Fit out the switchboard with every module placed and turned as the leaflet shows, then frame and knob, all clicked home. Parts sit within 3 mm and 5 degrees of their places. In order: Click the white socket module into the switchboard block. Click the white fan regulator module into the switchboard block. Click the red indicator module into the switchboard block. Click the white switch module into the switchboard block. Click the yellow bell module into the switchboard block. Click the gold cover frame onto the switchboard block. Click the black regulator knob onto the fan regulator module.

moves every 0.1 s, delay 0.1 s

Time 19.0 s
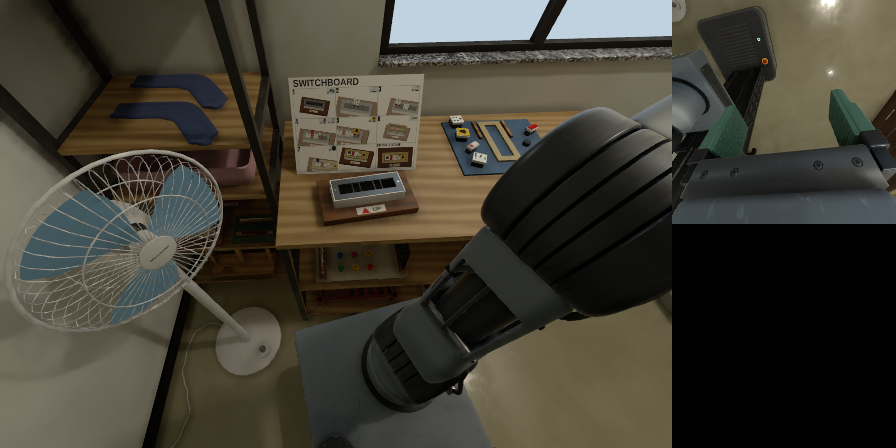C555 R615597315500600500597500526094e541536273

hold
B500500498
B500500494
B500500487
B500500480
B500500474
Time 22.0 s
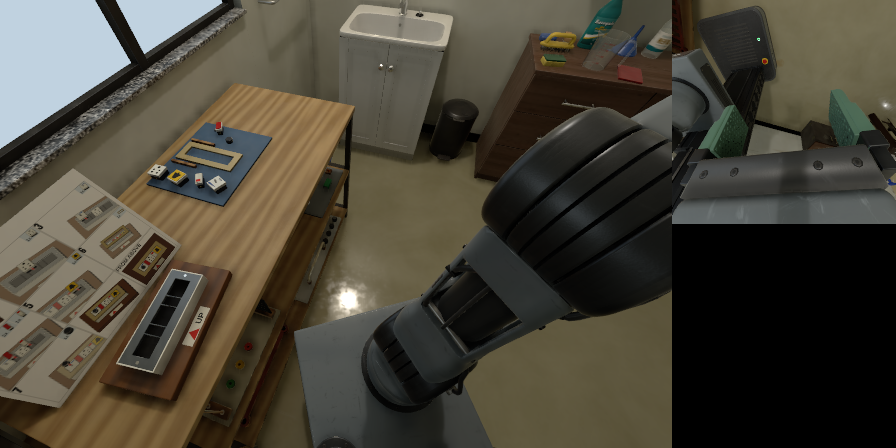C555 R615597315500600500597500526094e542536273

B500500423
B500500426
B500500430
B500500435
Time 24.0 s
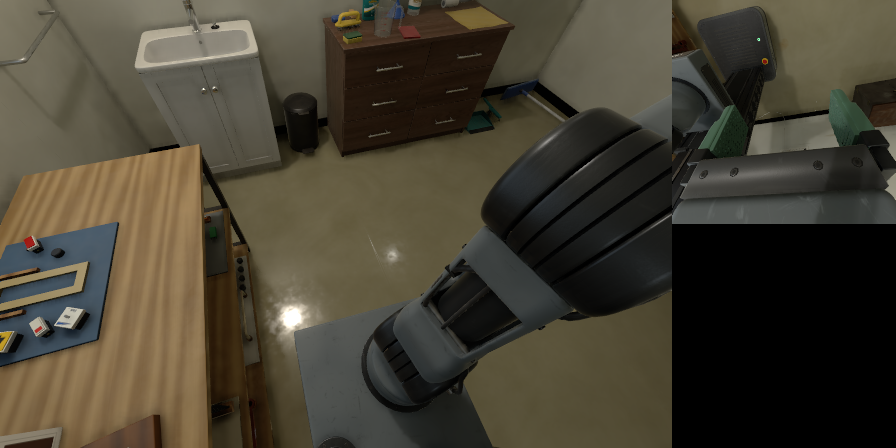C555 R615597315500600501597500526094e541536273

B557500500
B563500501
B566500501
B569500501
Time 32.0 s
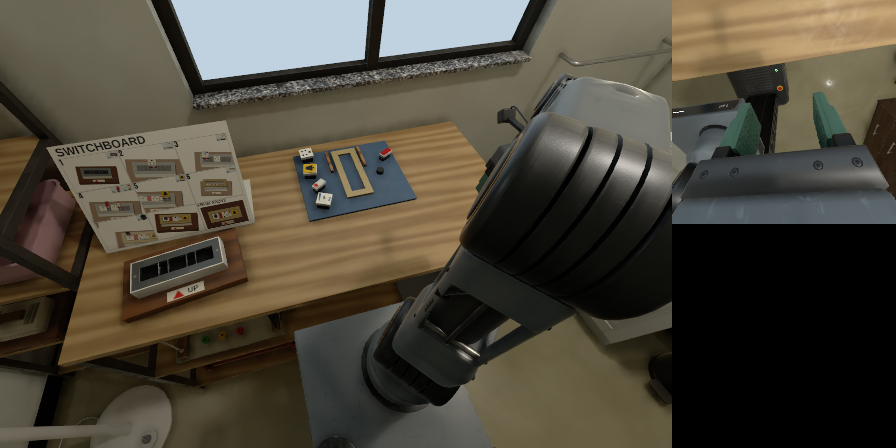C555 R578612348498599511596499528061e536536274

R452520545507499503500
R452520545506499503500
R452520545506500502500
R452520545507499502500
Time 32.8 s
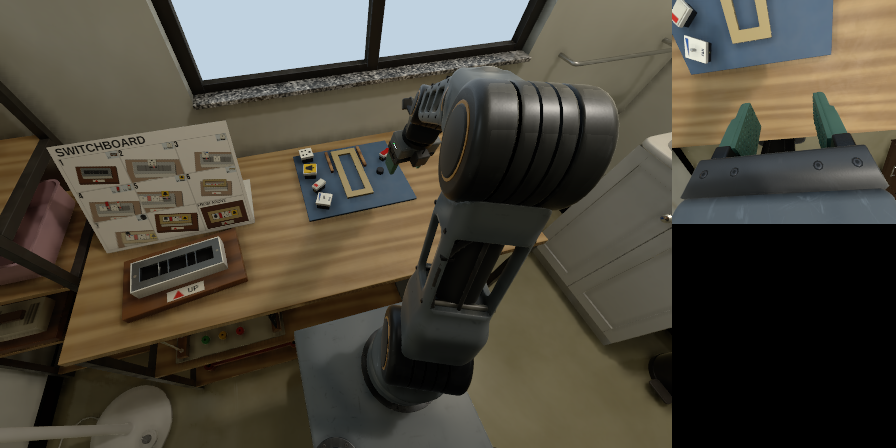C555 R538630384492596528595499530061e535541298

R452520545506499502500
R452521545506499502500
R452521545507499502500
R453521545507499502500
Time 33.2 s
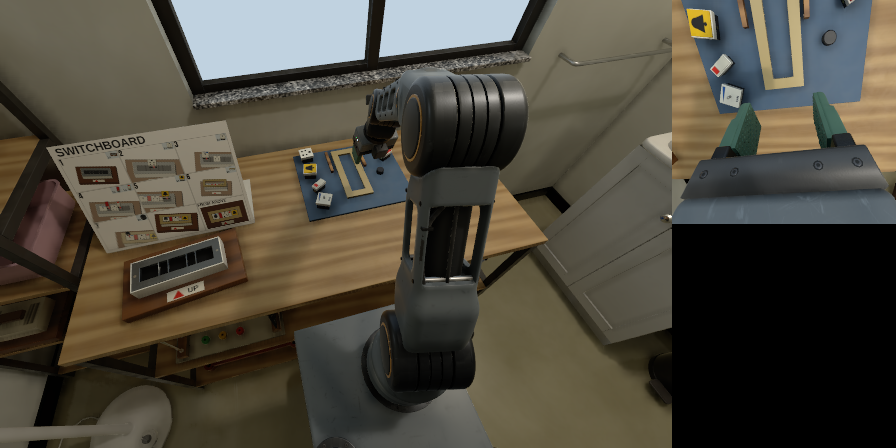C555 R517638403489593535595500531061e528550314

R452520546507499502500
R452521546507499503500
R452522545506499503500
R453522545506500502500
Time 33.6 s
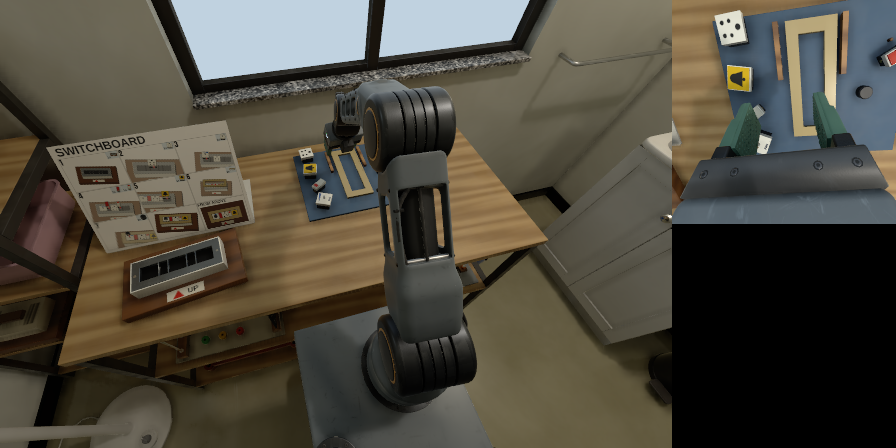C555 R500646419486589543595500532061e522560324

R454522543505500501500
R459521539504500501500
R466519533
R477514523
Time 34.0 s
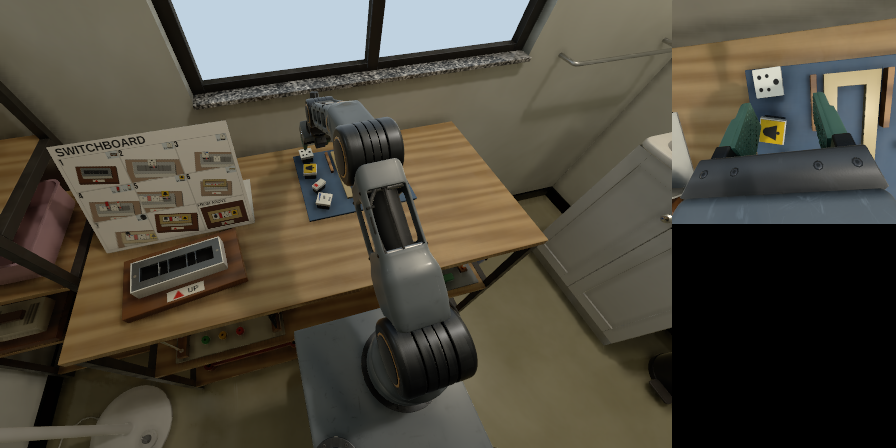C555 R479656438484586548595500532061e510586338

R487510513
R495505506
hold
hold
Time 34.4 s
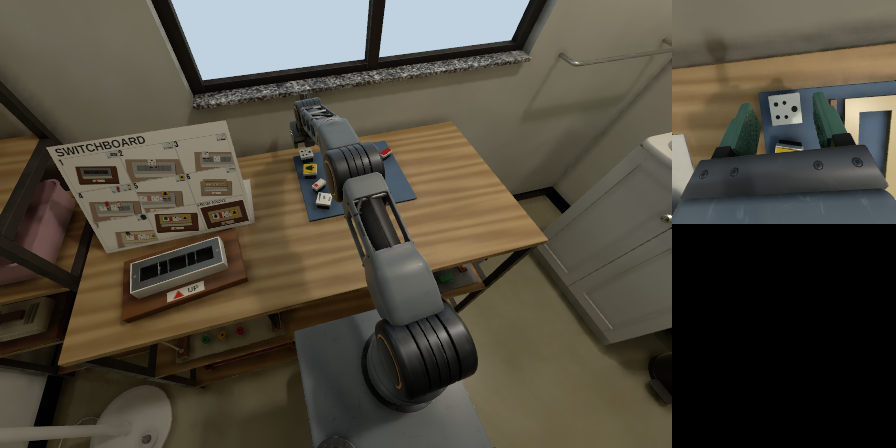C555 R473660442484586548595500532061e508595341

hold
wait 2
R501500501
hold
hold
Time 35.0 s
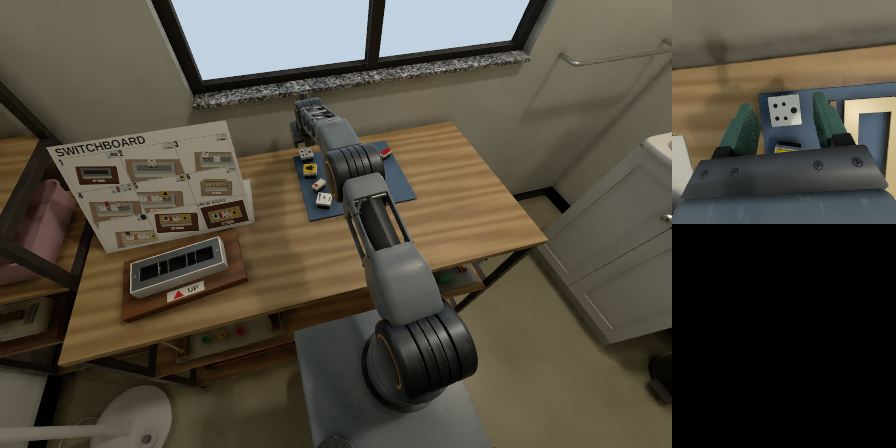C555 R474660443484586549595500532061e508595341

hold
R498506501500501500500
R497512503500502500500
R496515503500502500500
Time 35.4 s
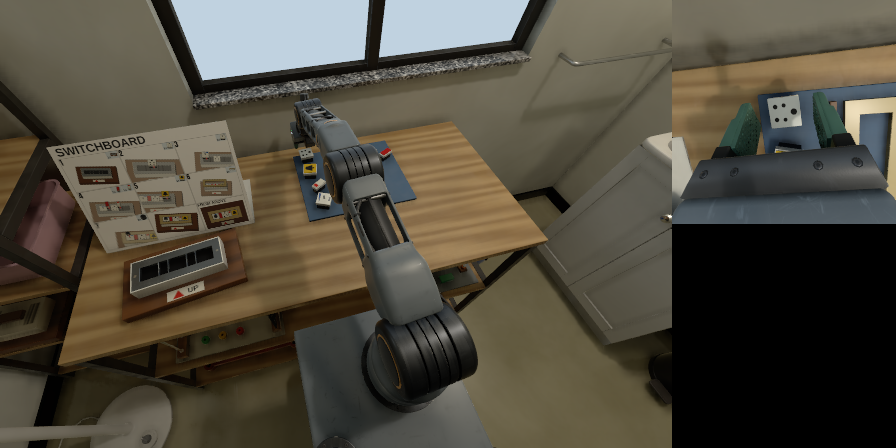C555 R473661443484586549595500531061e508596341

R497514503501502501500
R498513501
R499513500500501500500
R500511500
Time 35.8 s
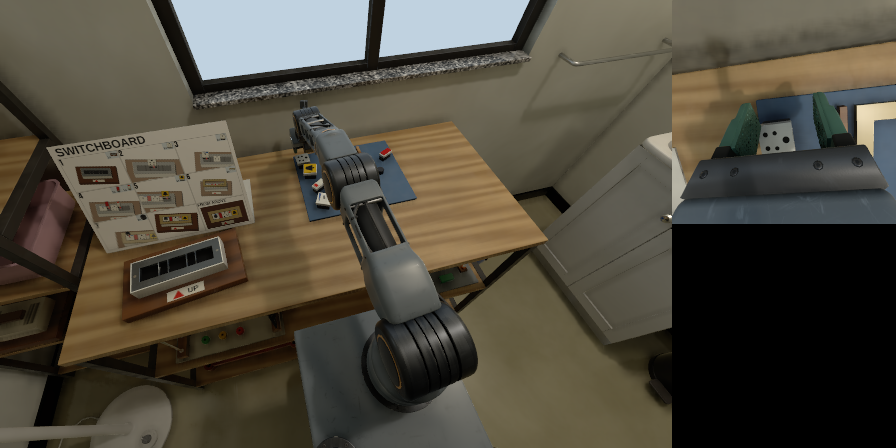C555 R472668444485586550596500529061e507603342

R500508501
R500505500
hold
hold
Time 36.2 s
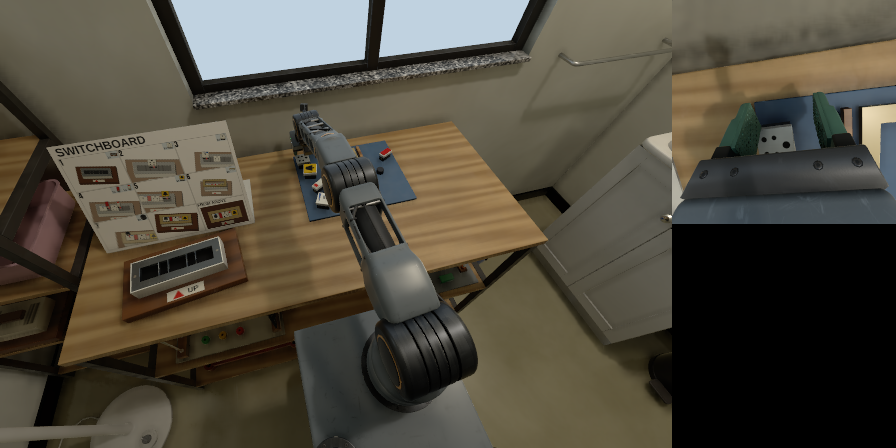C555 R472670444485585550596501529061e507605342

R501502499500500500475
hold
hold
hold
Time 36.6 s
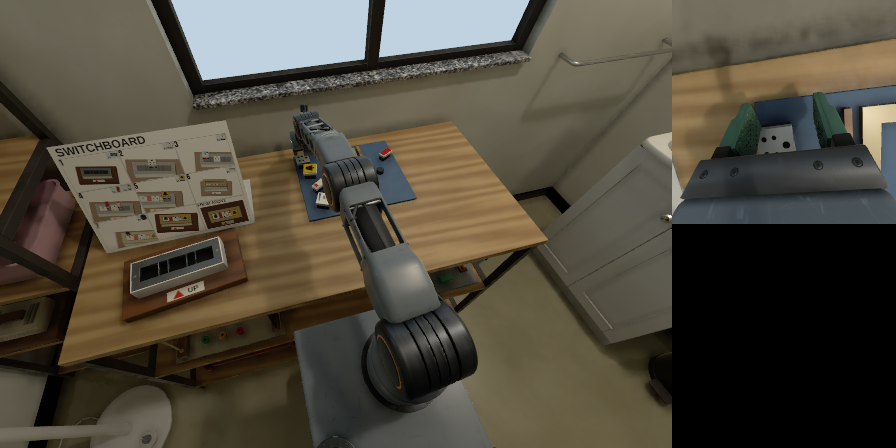C555 R472670444484585550596501528061e507604342

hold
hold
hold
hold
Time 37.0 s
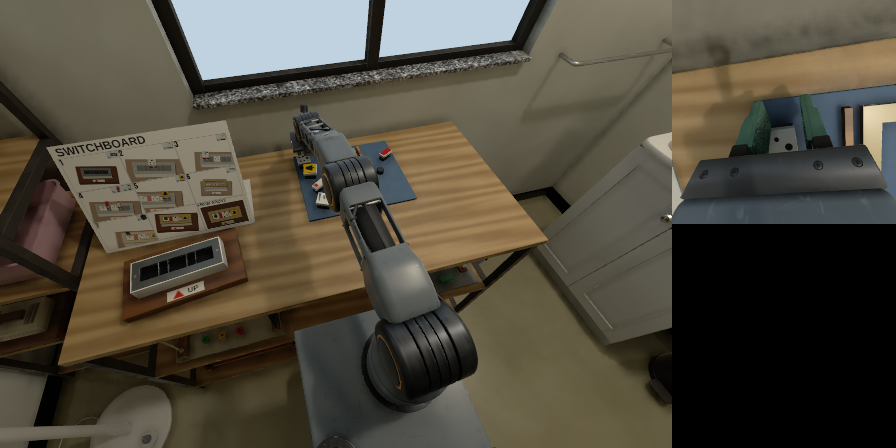C555 R472670444485585550596501529036e507604342

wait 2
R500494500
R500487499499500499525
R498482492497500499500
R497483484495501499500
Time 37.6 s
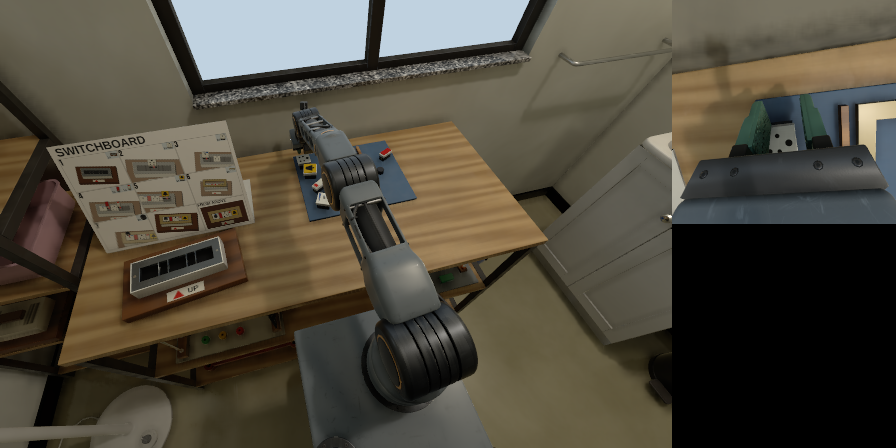C555 R472666443485586548596500529037e507600341

R496487481494502498500
R497490483495502498500
R498495490
R500498496499500500500
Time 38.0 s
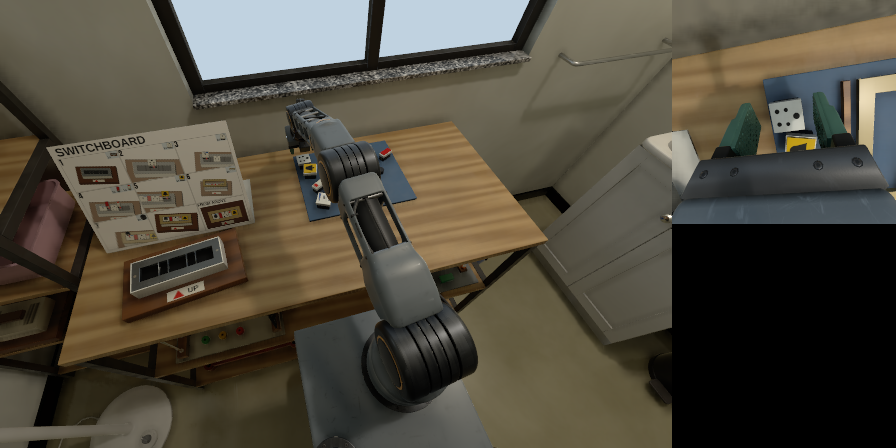C555 R471661436488590543596500526061e506592339

hold
hold
R500509501
R500518501
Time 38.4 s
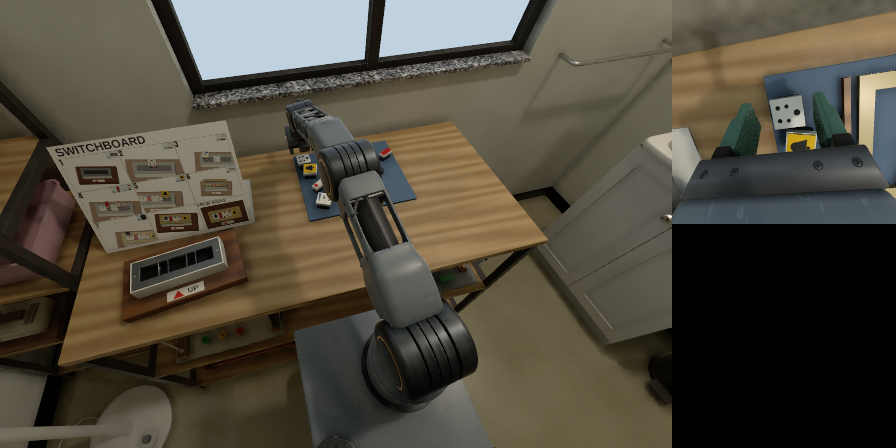C555 R471663436488590543596500527061e506592339

R500521500
R500514500
R500510500
R499508501
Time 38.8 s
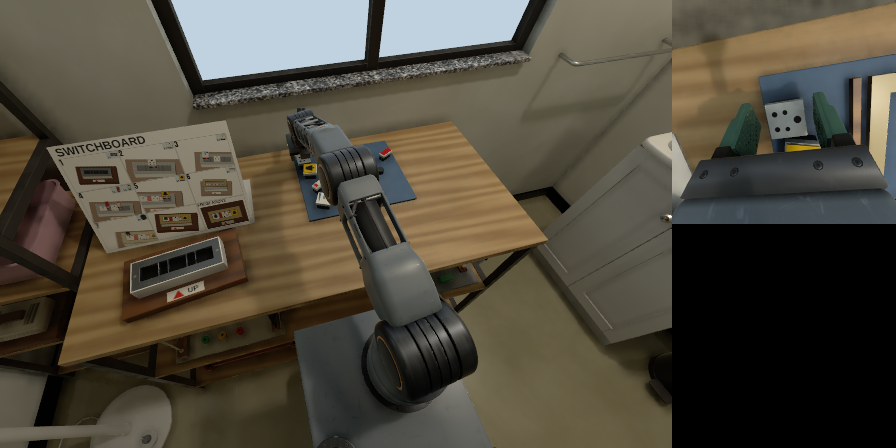C555 R471669436488590542596500527061e506596340

hold
hold
hold
R501500500500500500475
hold
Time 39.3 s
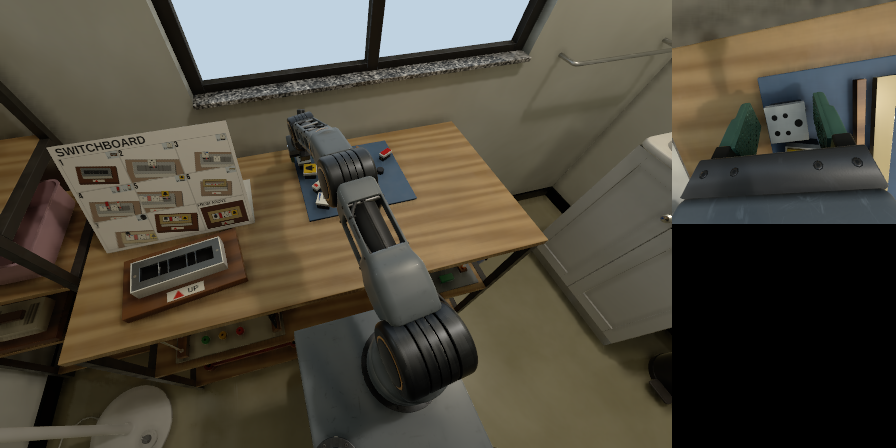C555 R470671436488590543596500527061e505597340

hold
hold
hold
hold
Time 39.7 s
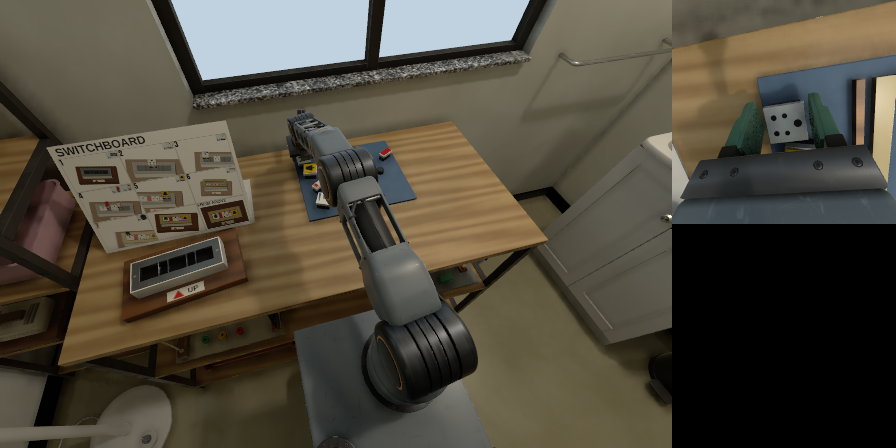C555 R471671436488590543596500527045e506597340

hold
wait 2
R500500499500500500490
hold
hold
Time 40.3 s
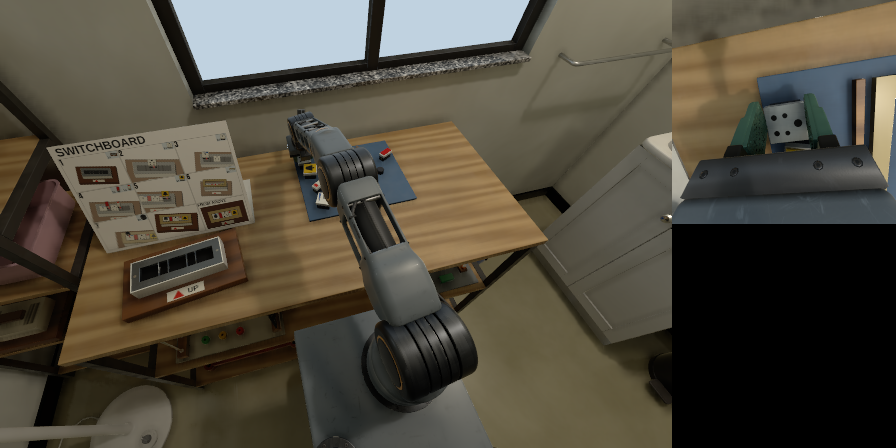C555 R471671436488590543596500527044e505597340

hold
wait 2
R500492500
R499482500
R498465496500498500500
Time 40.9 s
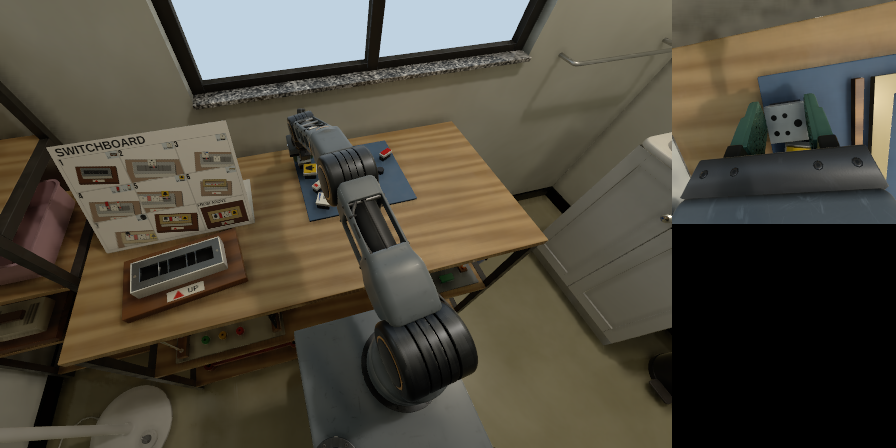C555 R471667436488590543596500527044e506595340

R497454491500496500500
R494451482500492500500
R490457472499487500500
R485467462499482500500
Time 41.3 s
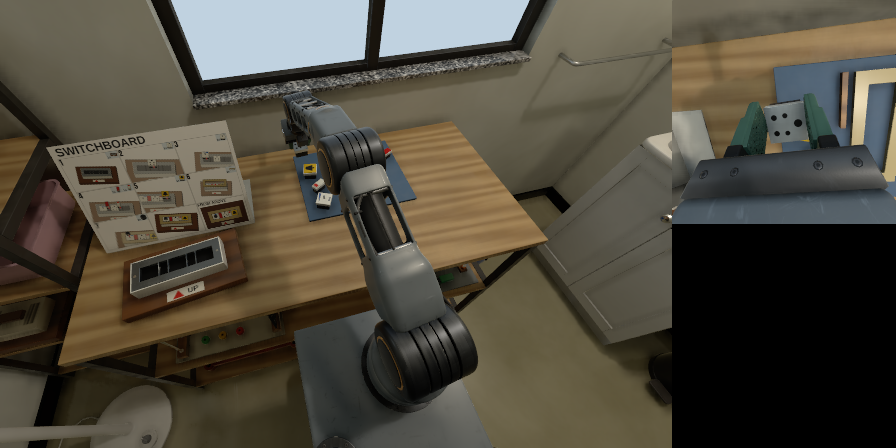C555 R468649429483590541593500537044e507578333

R482476454500479500500
R479486445500476500500
R477494439499474500500
R474501435499473500500
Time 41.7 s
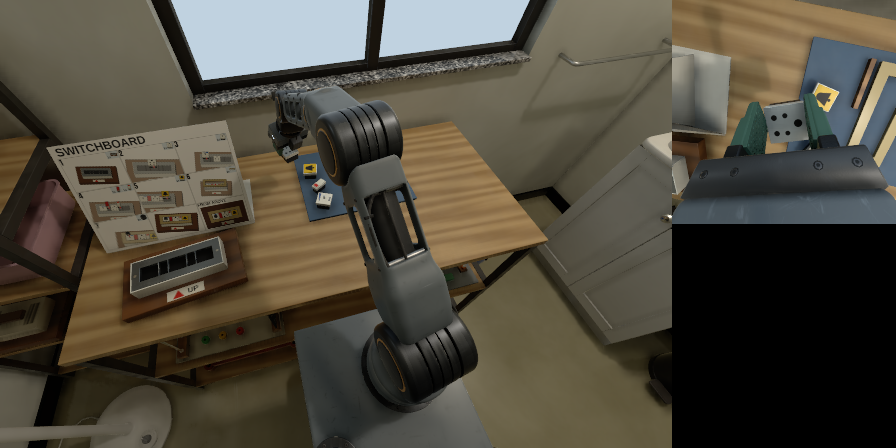C555 R460641407471590534576500566044e508561321

R472504435499473500500
R470505436500473500500
R467505438500472501500
R463506440499472500500
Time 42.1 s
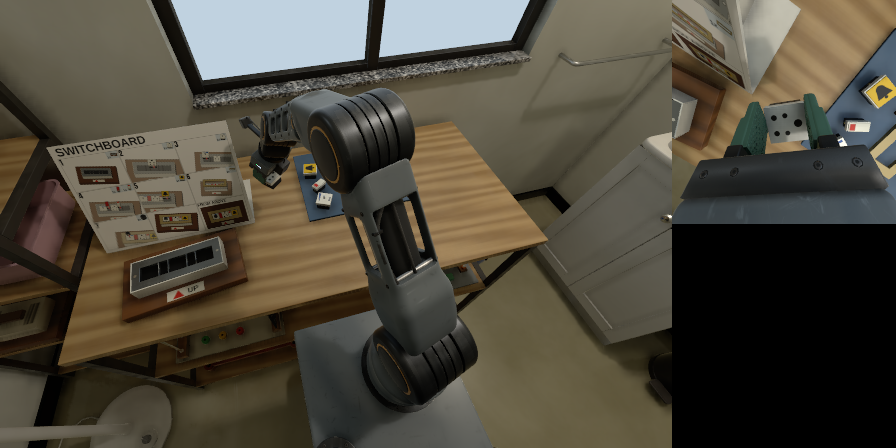C555 R448643381460590520545499589044e507553310

R460505442499472500500
R457505444499472500500
R454505447500473501500
R451505450500473500500
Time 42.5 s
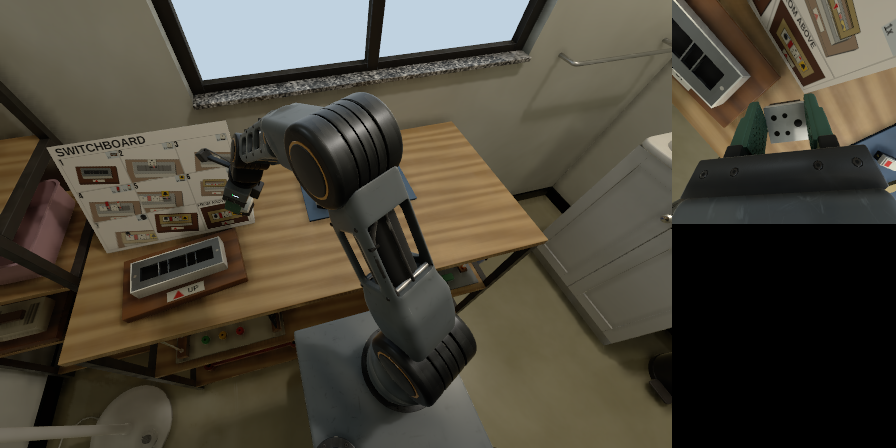C555 R430645357456590503507500600044e500552304

R449505452500473500500
R449506453500474500500
R450507455500477500500
R453508459499483500500
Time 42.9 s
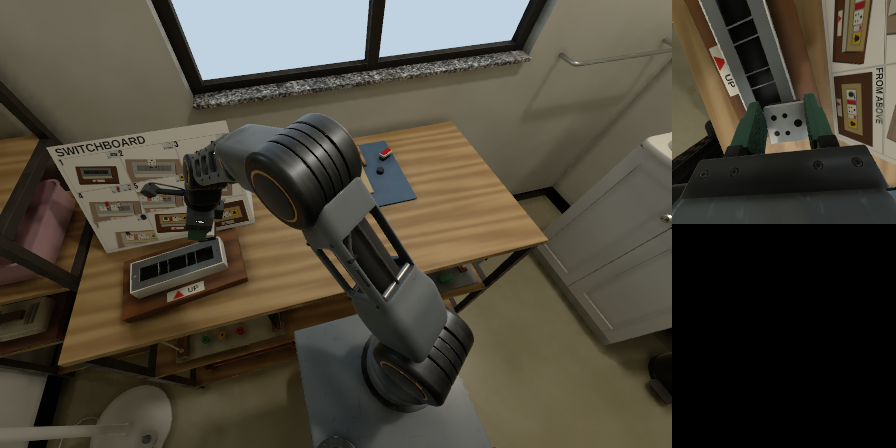C555 R412647340458590489475499597044e492556302

R460509465499489501500
R473509477500495501500
R485508487
R493505495
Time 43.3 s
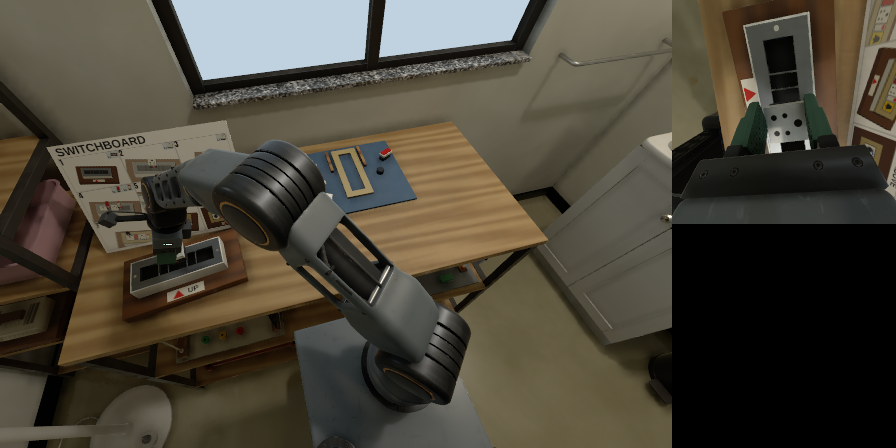C555 R397651327459590483461500592044e481563298

hold
hold
hold
R499501501
R498503501500501500500
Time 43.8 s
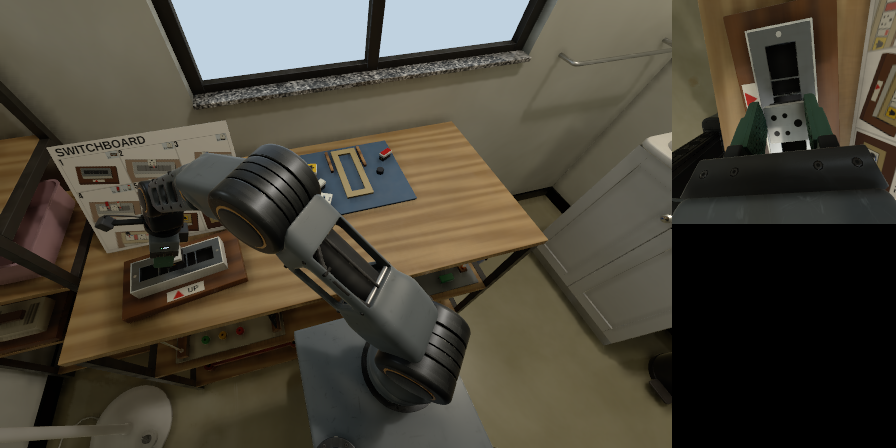C555 R396651327459590483461500592044e481564298

R497505501500502500500
R498505500
R500505500
R501506500
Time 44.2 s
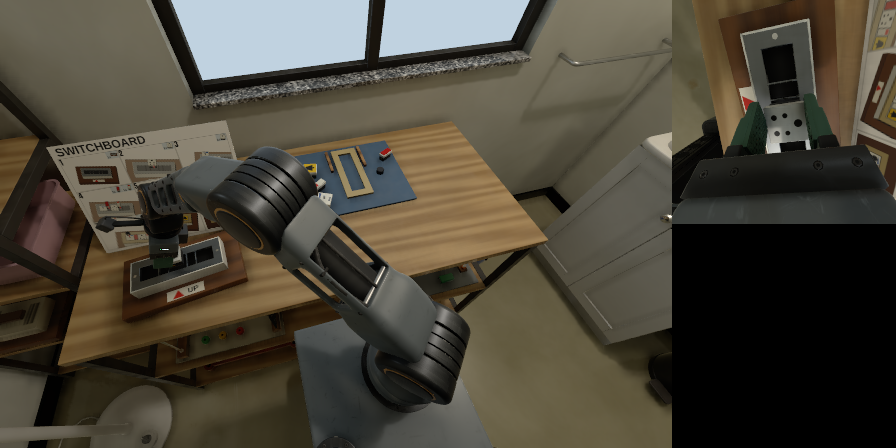C555 R395654327459590484463500593044e480565299

R500506500
R500506500
R500505500
R500505500
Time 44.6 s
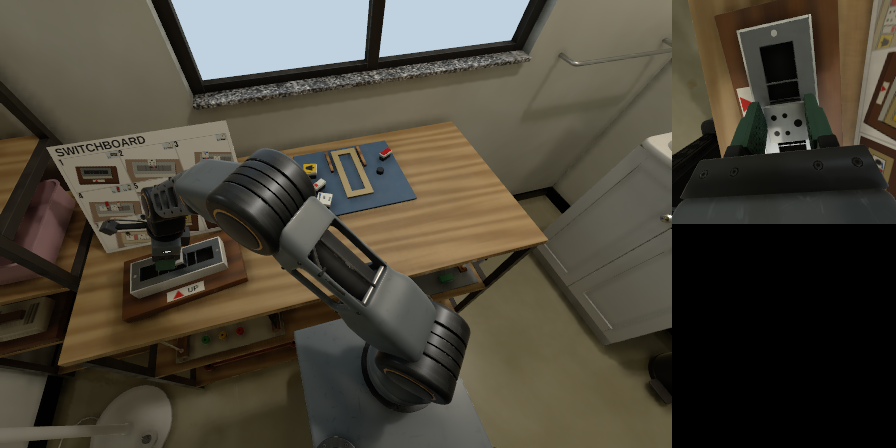C555 R395656327459590484463500593044e479566299

R500505500
R500506500
R500506500
R500506500
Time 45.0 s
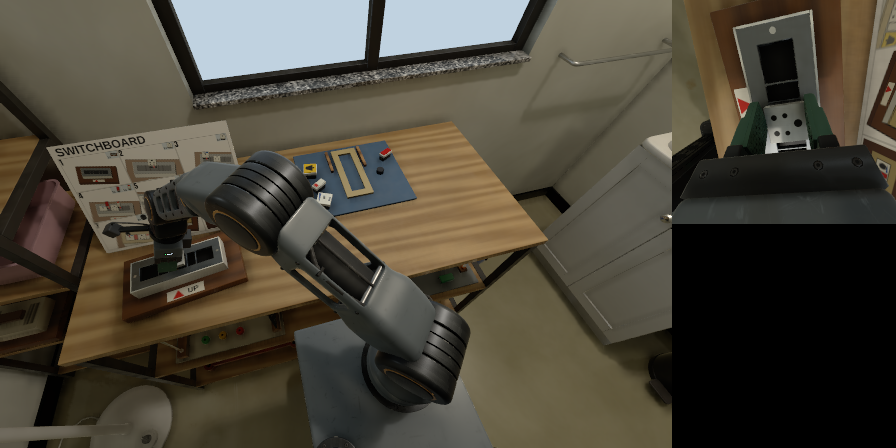C555 R395659327459590484463500593044e478567299

R500505500
R500505500
R500506500
R500506500
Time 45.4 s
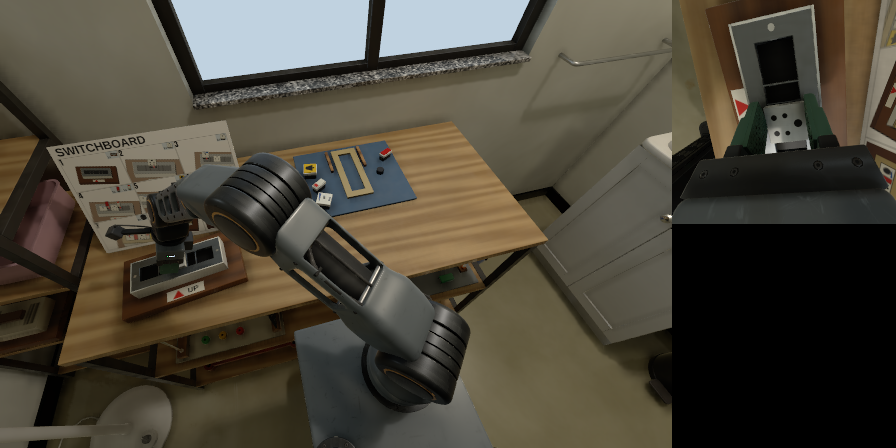C555 R395660327459590484463499593044e477568300

R500508500
R500511500
R500513500
R500516500
R500518500
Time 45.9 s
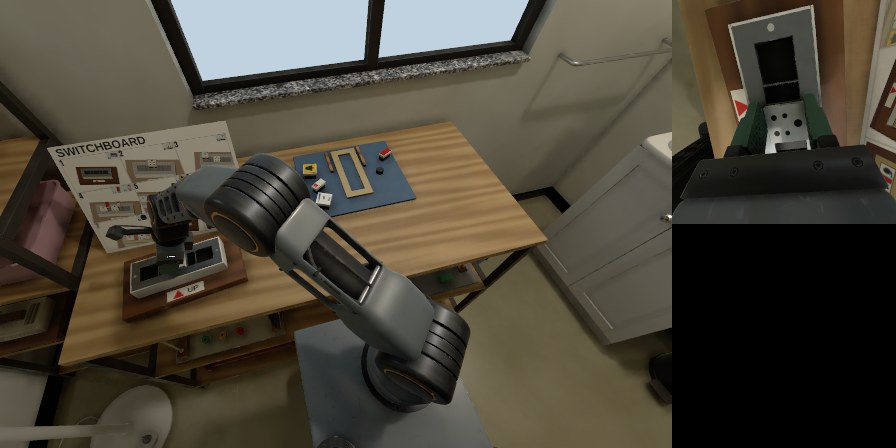C555 R395661327458590485463499593044e477568300

R500520500
R500522500
R500522500
R498502501
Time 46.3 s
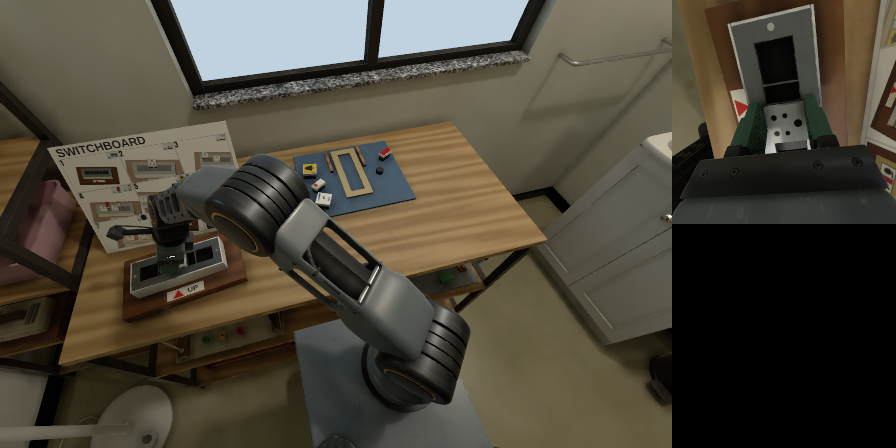C555 R394661327458589485463499593044e476569301

R499502501
hold
hold
hold
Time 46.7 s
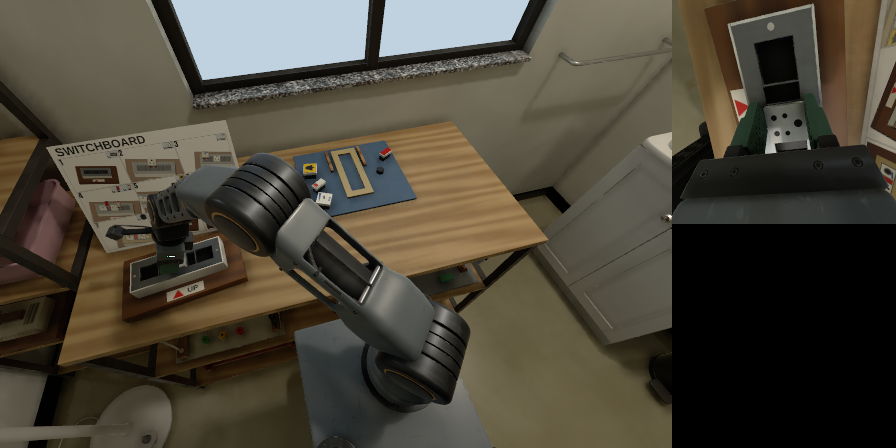C555 R395661327459590484463499593044e477568300

hold
R501501501
R501500501500500499513
hold
hold
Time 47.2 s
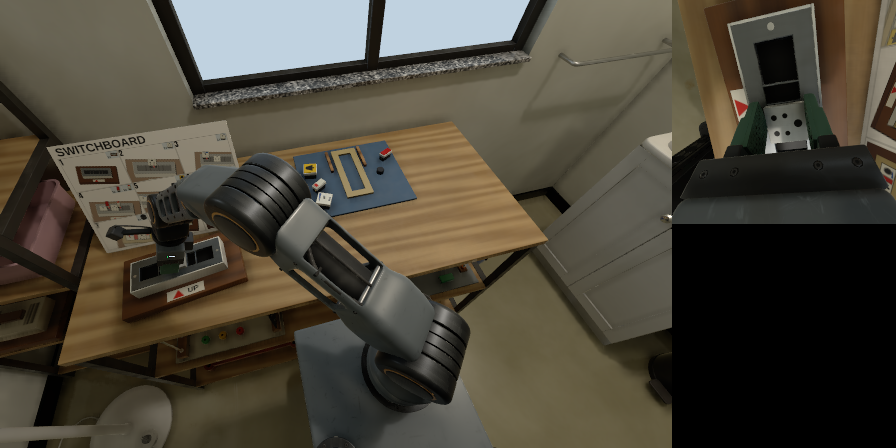C555 R395661327459590484463499593044e478568300

hold
hold
hold
R500499500
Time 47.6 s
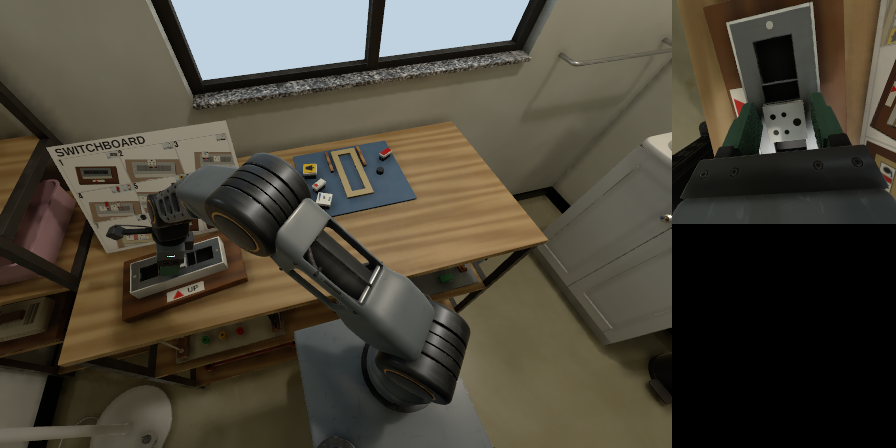C555 R395661327459590484463500593057e478568300

R500494500
R502489501500500500504
R510487506
R520488513
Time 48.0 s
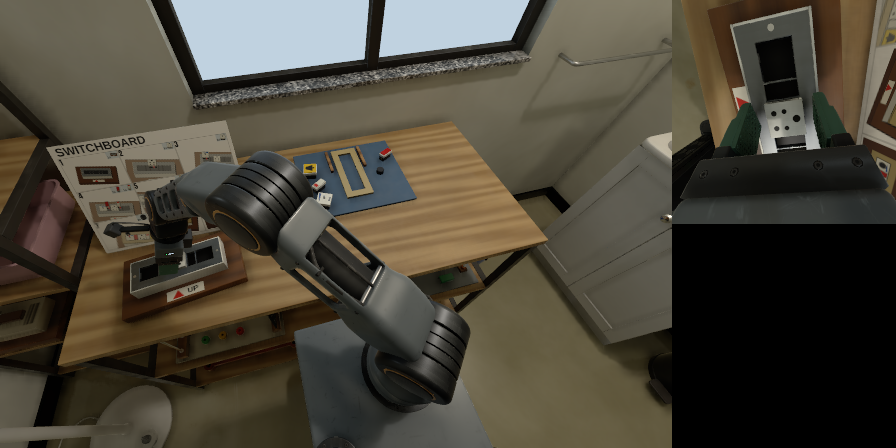C555 R397657328459590484463500593061e480566300

R533492522500503499500
R544495530501506497500
R552499535502508495500
R555501536502510494500
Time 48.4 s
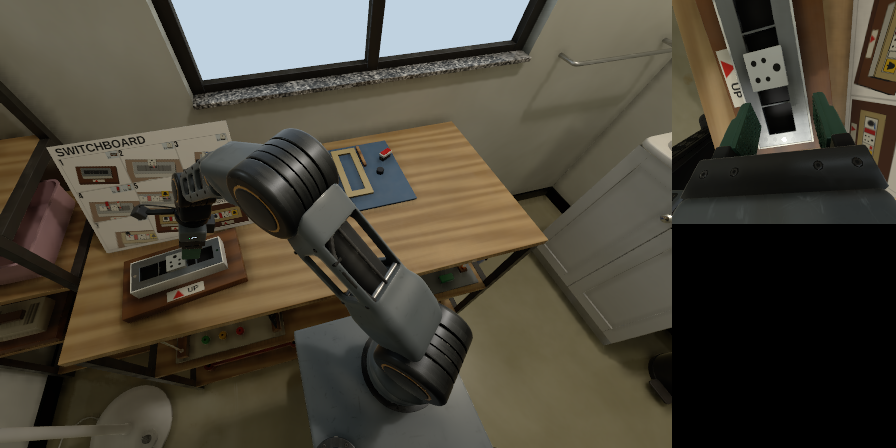C555 R411654337461591488469500595061e486561302

R556503537501511494500
R556503537501512494500
R556504537501512493500
R556503537501512493500
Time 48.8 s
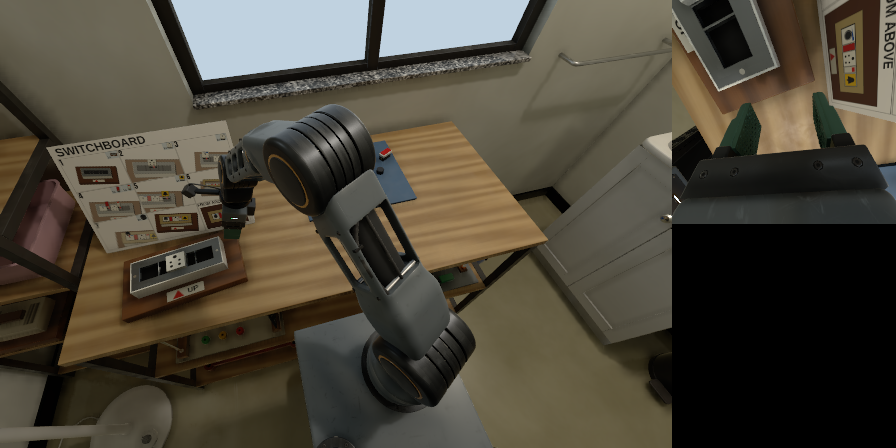C555 R437656355468595496486500599061e498555307

R556504537501512493500
R556504537500512493500
R556503537500511493500
R556503536500511493500
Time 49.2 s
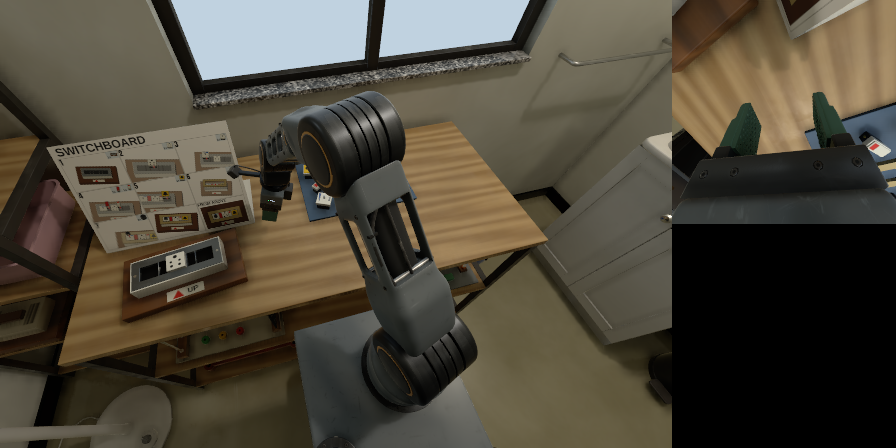C555 R461657370477597500503500600061e507555313

R556504537500511493500
R554506536499511493500
R548509532499508495500
R540510526500505497500
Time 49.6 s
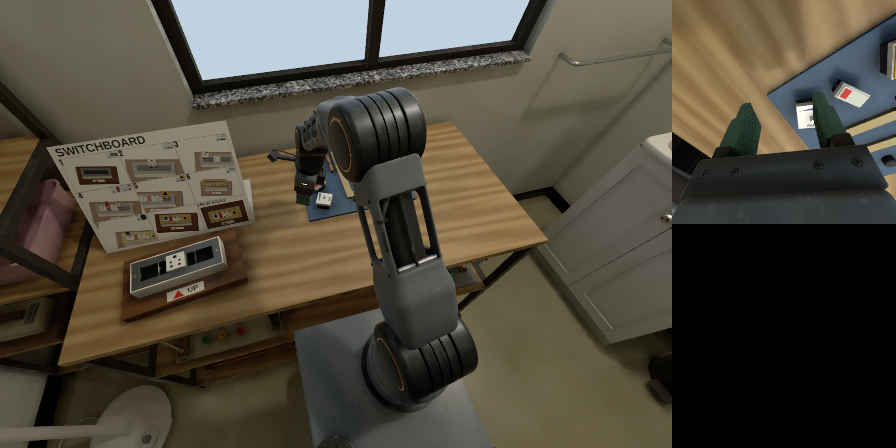C555 R483659384485599502517501599061e514558320

R526510517
R514509509
R505506504
hold
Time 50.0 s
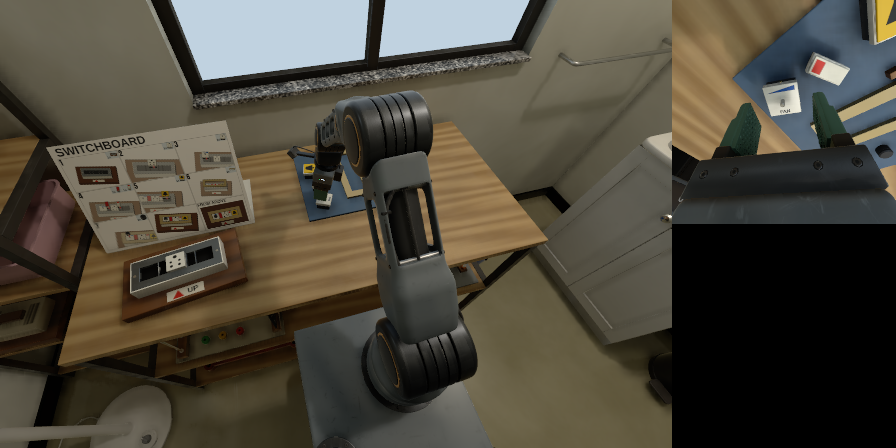C555 R490663389486599502519500598061e517560324

hold
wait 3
R499500499
hold
hold
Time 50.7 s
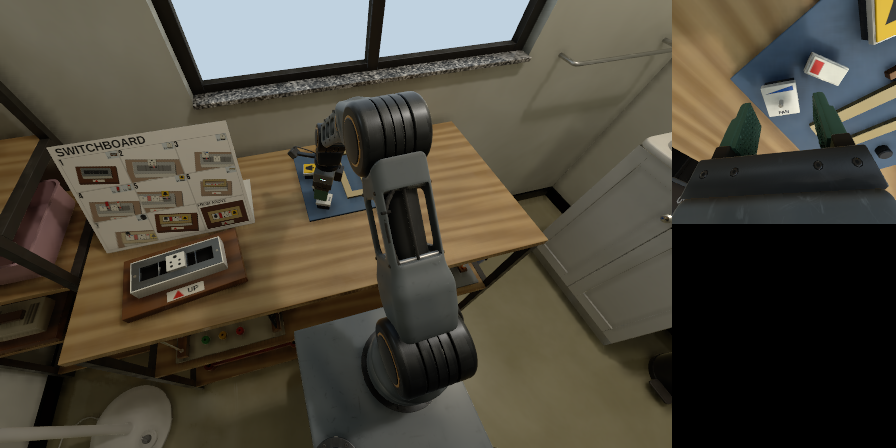C555 R490663389486599503519500598061e516560324

hold
R499509498500500499500
R499518497500499499500
R499520497
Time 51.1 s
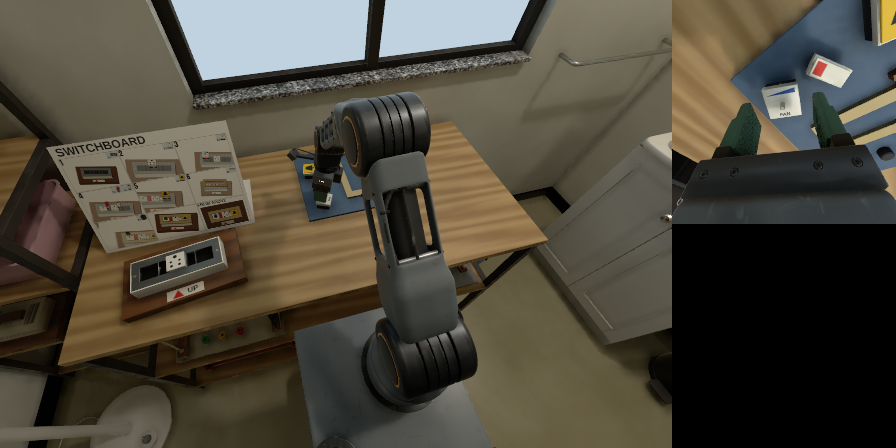C555 R490666389487599502518500598061e516562325

R500515499
R501510500
R500507501
R500504500
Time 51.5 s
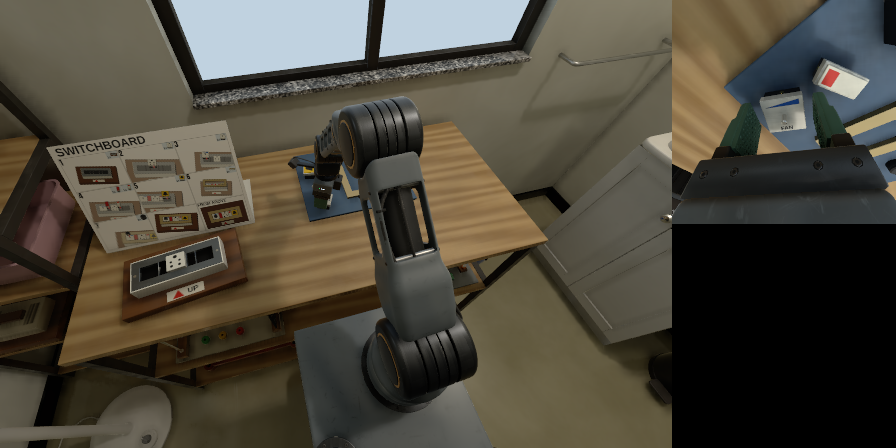C555 R490671388487599502518500598061e515564327

hold
hold
R500500500500500500474
hold
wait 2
